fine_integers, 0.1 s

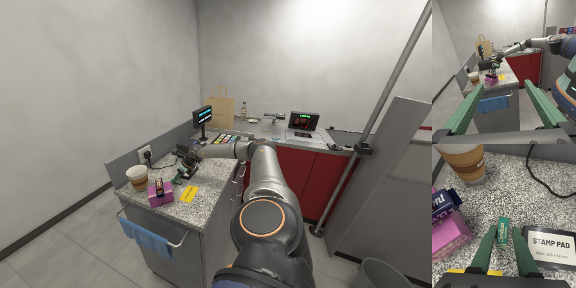R 493 -550 26, 57 4 -82, 6 -100 -1, 31. L 427 90 312, -14 -98 -17, -99 14 -2, 80. Camera 75 -85 529, 34 -82 -45, -92 -38 0
49273,-55007,2577,-29730,-861,-9265,3089,42678,8981,31173,12086,-14153,10425,8000

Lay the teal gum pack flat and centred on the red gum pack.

49278,-54995,2175,-29727,-860,-9273,2789,42676,8982,31173,12085,-14154,10425,8000
